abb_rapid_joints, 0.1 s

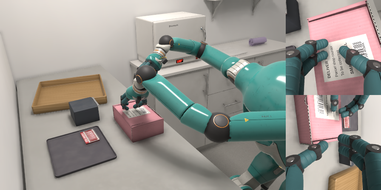R joints -1 96 57 116 -73 55 -167, 525 -331 156, 66 46 -60, 63 10 77, 16, tips 0 -18 146, 12 16 147, -12 16 147. L joints 121 15 -43 57 -102 77 -126, 609 -221 100, 14 -62 -77, -97 6 -22, 18, tips 0 18 146, 12 -17 147, -12 -17 147. Torso joints 292. Base. Camera 794 752 598, -22 -88 -42, -96 26 -5
T_ROB_R: MoveAbsJ [-0.6,95.6,56.7,115.6,-72.5,55.1,-167.4], vmax, fine, tool0;
T_ROB_R: g_MoveTo 16.3;
T_ROB_R: Set_thumb [0.0,-17.6,145.5];
T_ROB_R: Set_index [11.5,15.6,146.6];
T_ROB_R: Set_middle [-11.5,16.0,146.5];
T_ROB_L: MoveAbsJ [120.9,15.4,-42.9,56.6,-102.5,76.6,-125.9], vmax, fine, tool0;
T_ROB_L: g_MoveTo 18.1;
T_ROB_L: Set_thumb [0.0,18.3,145.5];
T_ROB_L: Set_index [11.5,-16.9,146.8];
T_ROB_L: Set_middle [-11.5,-16.8,146.7];
Set_torso [292.5];
Set_base [0.0,0.0,0.0];

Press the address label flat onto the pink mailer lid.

T_ROB_R: MoveAbsJ [-0.7,95.7,56.6,115.6,-72.6,55.0,-167.3], vmax, fine, tool0;
T_ROB_R: g_MoveTo 16.8;
T_ROB_R: Set_thumb [0.0,-17.5,145.8];
T_ROB_R: Set_index [11.5,15.9,146.7];
T_ROB_R: Set_middle [-11.5,16.1,146.5];
T_ROB_L: MoveAbsJ [122.0,13.3,-43.3,52.8,-102.5,75.4,-127.3], vmax, fine, tool0;
T_ROB_L: Set_thumb [0.0,18.2,145.4];
T_ROB_L: Set_index [11.5,-16.9,146.2];
T_ROB_L: Set_middle [-11.5,-16.1,145.9];
Set_base [-0.1,-0.2,0.0];
